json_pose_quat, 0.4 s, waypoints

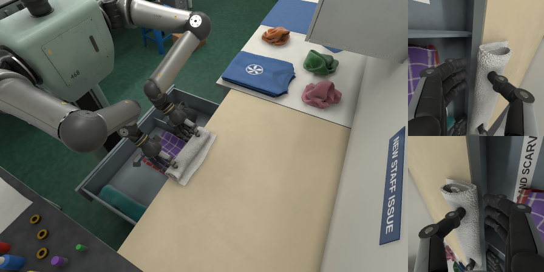R 471 -67 794, 70 3 -72, -72 2 -70, 31, tips 0 -27 144, 23 21 147, 0 22 146, -23 22 147. L 471 111 792, 69 -2 -72, 72 1 69, 34, tips 0 29 144, 23 -21 146, 0 -22 146, -23 -22 146. Base. Camera 832 -359 1592, -32 49 -81, 87 49 -4
{"right": {"position": [0.471, -0.067, 0.794], "rotation": [0.277, -0.652, 0.658, -0.255], "gripper": 0.031, "thumb": [0.000, -0.027, 0.144], "index": [0.023, 0.021, 0.147], "middle": [0.000, 0.022, 0.146], "ring": [-0.023, 0.022, 0.147]}, "left": {"position": [0.471, 0.111, 0.792], "rotation": [0.270, 0.657, 0.655, 0.255], "gripper": 0.034, "thumb": [0.000, 0.029, 0.144], "index": [0.023, -0.021, 0.146], "middle": [0.000, -0.022, 0.146], "ring": [-0.023, -0.022, 0.146]}, "base": [0.000, 0.000, 0.000]}

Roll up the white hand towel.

{"right": {"position": [0.476, -0.067, 0.796], "rotation": [0.275, -0.652, 0.660, -0.254], "gripper": 0.026, "thumb": [0.000, -0.028, 0.145], "index": [0.023, 0.014, 0.147], "middle": [0.000, 0.016, 0.146], "ring": [-0.023, 0.014, 0.147]}, "left": {"position": [0.476, 0.111, 0.794], "rotation": [0.268, 0.657, 0.657, 0.254], "gripper": 0.028, "thumb": [0.000, 0.030, 0.145], "index": [0.023, -0.014, 0.146], "middle": [0.000, -0.017, 0.146], "ring": [-0.023, -0.015, 0.146]}}
